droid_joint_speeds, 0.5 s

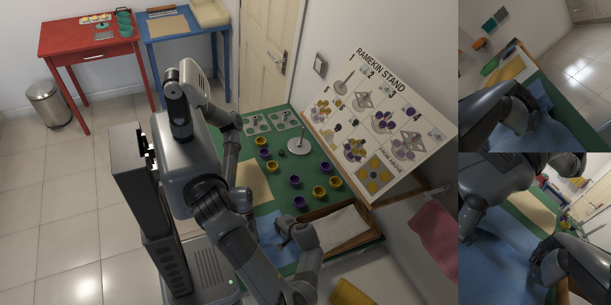R joints 30 79 -72 109 -68 34 98, 348 -169 14, 1 1 -100, 0 100 1, 1, tips 19 46 117, 25 61 122, 6 66 122, -14 68 121. L joints 43 21 -100 118 18 -52 30, 194 -171 14, 0 -1 -100, 0 100 -1, 0, tips 19 -47 116, 25 -59 122, 6 -68 123, -14 -68 121. Torso joints 721. Base. Camera 6 -607 1148, 18 62 -77, 95 -30 -1

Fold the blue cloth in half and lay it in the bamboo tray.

[0.00, 0.00, 0.00, -0.01, 0.01, 0.00, -0.01, 0.73, -0.002, -0.036, 0.010, 0.003, 0.017, 0.004, 0.000, 0.010, 0.004, -0.003, 0.010, 0.000, 0.00, 0.00, 0.00, 0.00, 0.00, 0.00, 0.00, 0.73, -0.004, 0.040, 0.012, 0.001, -0.023, 0.008, 0.000, -0.010, 0.003, -0.001, -0.009, 0.000, 0.000, 0.000, 0.000, 0.000]
